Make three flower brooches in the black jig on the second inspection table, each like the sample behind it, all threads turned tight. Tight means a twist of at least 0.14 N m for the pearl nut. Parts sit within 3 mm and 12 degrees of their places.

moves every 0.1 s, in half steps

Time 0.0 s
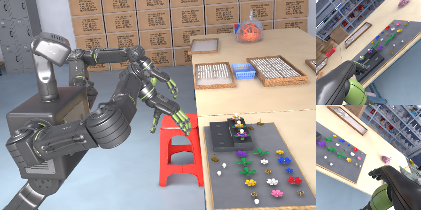C520 R494630541500600500598500481096t515488623i521606624m504606625r487607622l472604602e457593470 L489640653501600499402501520096t515512623i521394624m504394625r487393622l472396602e394597684

R498498498 L500498498
B501502501
R500498498 L498498498 B503506503
B505512506
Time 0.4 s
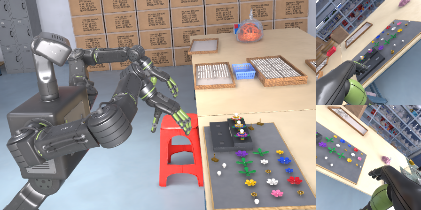C520 R495630543500600500598500482096t515488623i521606624m504606625r487607622l472604602e458593471 L489639655501600499402501519096t515512623i521394624m504394625r487393622l472396602e395597685

B508519509
B511525511
B513531514
B515536516
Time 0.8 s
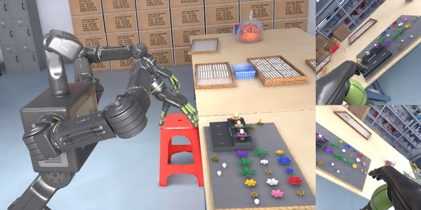C520 R503630558500600500599500486096t515488623i521606624m504606625r487607622l472604602e467593483 L493639670501600499401501516096t515512623i521394624m504394625r487393622l472396602e397597695

B517541519
B519545521
B521549522
B522553524
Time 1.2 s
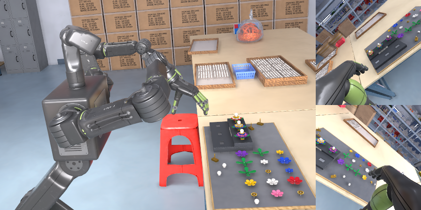C520 R515630584500600500600500492096t515488623i521606624m504606625r487607622l472604602e483593506 L498640695501600499400501509096t515512623i521394624m504394625r487393622l472396602e400597713

B523556526
B524559527
B524560527
B524560527
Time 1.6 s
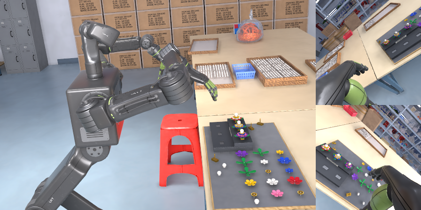C520 R528630618500600500600500500096t515488623i521606624m504606625r487607622l472604602e502593537 L501640727501600499400501501096t515512623i521394624m504394625r487393622l472396602e402597736

B525561528
B525560528
L500498498 B524559527
B524558526
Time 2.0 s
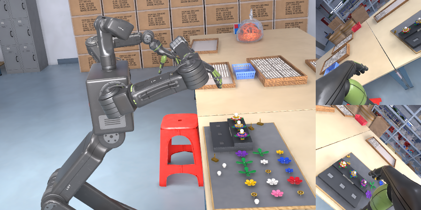C520 R538630653500600500600500509096t515488623i521606624m504606625r487607622l472604602e519593570 L502640760501600499400501492096t515512623i521394624m504394625r487393622l472396602e402597761

B523556525
B521551524
B520548522
B519544520
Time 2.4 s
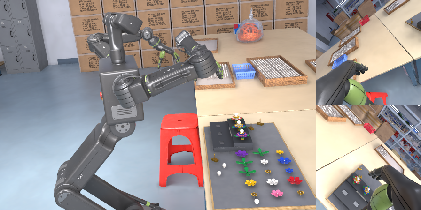C520 R544630684500600500599500516096t515488623i521606624m504606625r487607622l472604602e531593600 L501640788501600499401501485096t515512623i521394624m504394625r487393622l472396602e401597782

B516539518
B514534516
B512529513
B510523510
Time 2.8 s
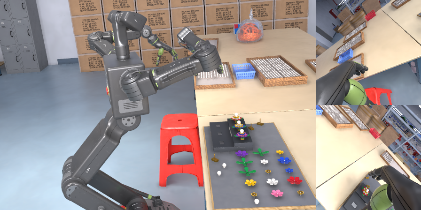C520 R546630704500600499598500520096t515488623i521606624m504606625r487607622l472604602e538593621 L499640806501600499402501481096t515512623i521394624m504394625r487393622l472396602e399597796

B507517508
B505511505
hold
hold
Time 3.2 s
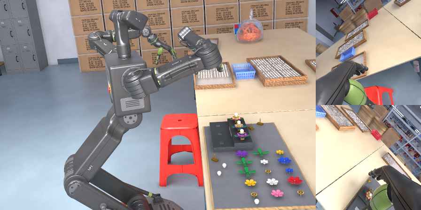C520 R547630709500600500598500522096t515488623i521606624m504606625r487607622l472604602e540593628 L498640810501600499402501480096t515512623i521394624m504394625r487393622l472396602e399597801

hold
hold
hold
hold
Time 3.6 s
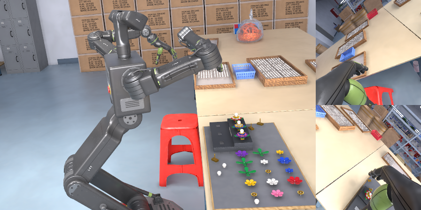C520 R547630709500600500598500522096t515488623i521606624m504606625r487607622l472604602e540593628 L498640810501600499402501480096t515512623i521394624m504394625r487393622l472396602e399597801

hold
hold
hold
hold
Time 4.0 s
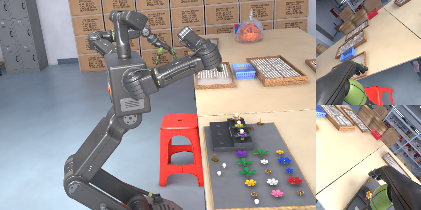C520 R547630709500600500598500522096t515488623i521606624m504606625r487607622l472604602e540593628 L498640810501600499402501480096t515512623i521394624m504394625r487393622l472396602e399597801

Ri501500500r500494501l500499500
Ri502500500m501500500r500467498l502482507
Rm502500500r502438474l505451500
Rm502500500r502445453l507438474
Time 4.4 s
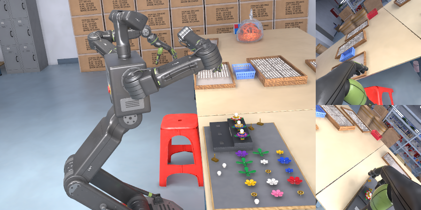C520 R547630709500600500598500522096t515488623i523605624m505606625r487555609l474568608e540593628 L498640810501600499402501480096t515512623i521394624m504394625r487393622l472396602e399597801

Ri501500500r503470452l505457455
Rl503484459
Rl500499480
hold
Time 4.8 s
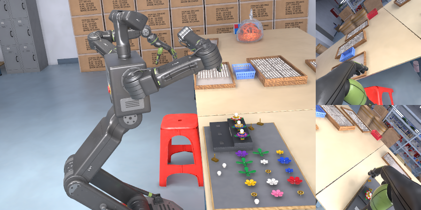C520 R547630709500600500598500522096t515488623i524605624m506606625r490540570l478538561e540593628 L498640810501600499402501480096t515512623i521394624m504394625r487393622l472396602e399597801

R499504490500506500500t500510501i500486501m500489500r500501496l500501498
R498512474500520500500t500512501i500485501m500488500e493480491
R496520458502530500500t500513501i500487500m500488500e487468482
R495522450502536500500t500512500i500489500m500488500e483460480
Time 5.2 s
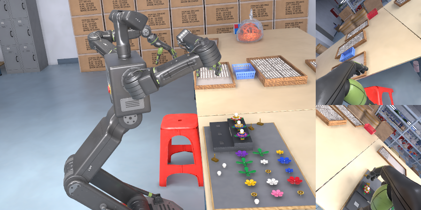C520 R546634703500600500600500505075t515501624i524589625m506593625r490541566l478539560e539589626 L498640810501600499402501480096t515512623i521394624m504394625r487393622l472396602e399597801

R495524450500538500500t500513500i500488500m500488500l501500500e480456487
R495524450500538500500t500512500i500488500m500488500e482466490
R495526450500536500500t500511500i500488500m500488500e483470492
R497526450498538500500t500510500i500489500m500488500e485472494
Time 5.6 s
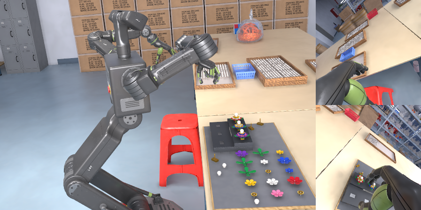C520 R545640692501600501597500477045t515516624i524574626m506577625r490541566l479539560e535582623 L498640810501600499402501480096t515512623i521394624m504394625r487393622l472396602e399597801

R497524450498538500500t500510500i500495500m500489500e485472496
R497526450500538502500t500508500i500496500m500495500e489480494
R497526450500538502500t500503500m500497500e491486493
R494526448500538500500e487482496
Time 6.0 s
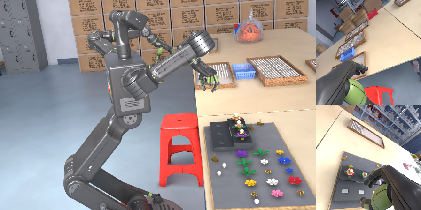C520 R545646681500600501586500449030t515524625i524568626m506570625r490541566l479539560e532577621 L498640810501600499402501480096t515512623i521394624m504394625r487393622l472396602e399597801

R495524450498536500500t500507499i500496499m500495499r500500498l500500499e491488495
R495524450498538500500t500502500i500500499m500499500r500499500l500499500
R497526450500538500500i500501500
R497526450500538500500r500500501
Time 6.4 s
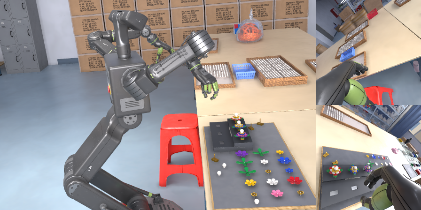C520 R544652671501600500568500427027t515526624i524568625m506568625r490540566l479538560e532577618 L498640810501600499402501480096t515512623i521394624m504394625r487393622l472396602e399597801

R497526450500538500500
R495526450500538502500t500499500l500501500
R497526450500536502500
R497526450498536500500
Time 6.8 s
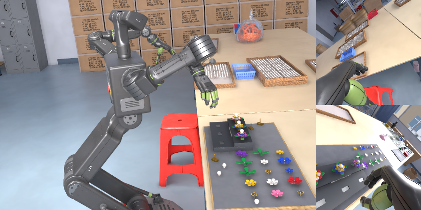C520 R543658660500600501545501411028t515525624i524569625m506568625r490540566l478539560e533581613 L498640810501600499402501480096t515512623i521394624m504394625r487393622l472396602e399597801

R497528450498538500500e501512480
R495526450500538500500
R495524450500538500500
R495526450500538500500
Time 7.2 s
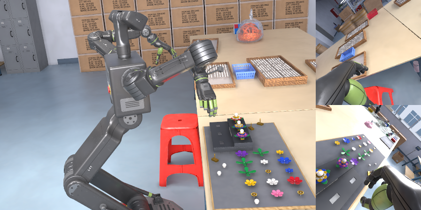C520 R542664649500600500517500401028t515525624i524569625m506568625r490540566l478539560e533584608 L498640810501600499402501480096t515512623i521394624m504394625r487393622l472396602e399597801

R497528450500538500500
R497526450500538500500
R497526450500538500500
R495526450500536500500
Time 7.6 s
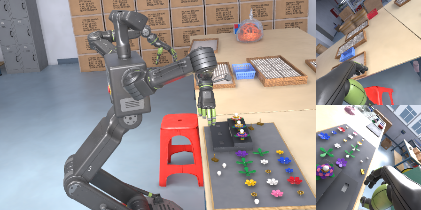C520 R541670639501600500488500401028t515525624i524569625m506568625r490540566l478539560e532589599 L498640810501600499402501480096t515512623i521394624m504394625r487393622l472396602e399597801

R494526448500538502500
R496526448500538502500
R497526450500538500500
R495526450498536500500
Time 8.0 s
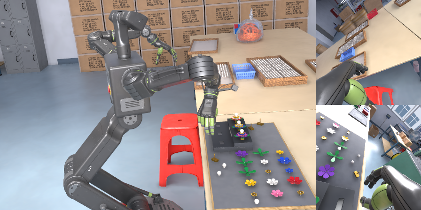C520 R540676628500600500460500408028t515525624i524569625m506568625r490540566l478539560e529595590 L498640810501600499402501480096t515512623i521394624m504394625r487393622l472396602e399597801

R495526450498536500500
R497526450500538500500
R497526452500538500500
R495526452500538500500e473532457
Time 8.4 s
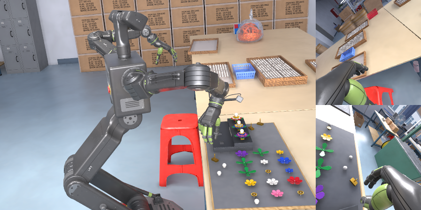C520 R539681617500600500436500423028t515525624i524569625m506568625r490540566l478539560e524600581 L498640810501600499402501480096t515512623i521394624m504394625r487393622l472396602e399597801

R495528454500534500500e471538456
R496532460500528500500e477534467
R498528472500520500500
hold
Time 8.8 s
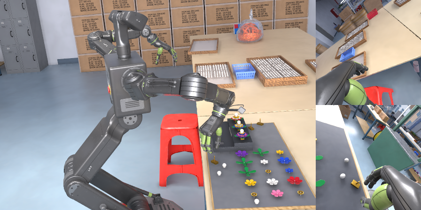C520 R538688610500600501422500437028t515525624i524569625m506568625r490540566l478539560e519607574 L498639810501600499402501480096t515512623i521394624m504394625r487393622l472396602e399597801

hold
R500498500
hold
R499498492
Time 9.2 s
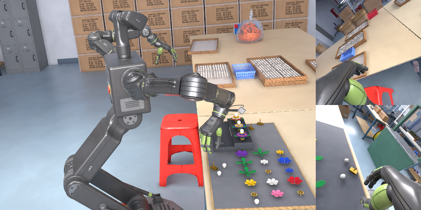C520 R538688610500600500423500437028t515525624i524569625m506568625r490540566l478539560e519607574 L498640810501600499402501480096t515512623i521394624m504394625r487393622l472396602e399597801

R497492478
R492488461
R490490445500498500500
R489496441e452524461
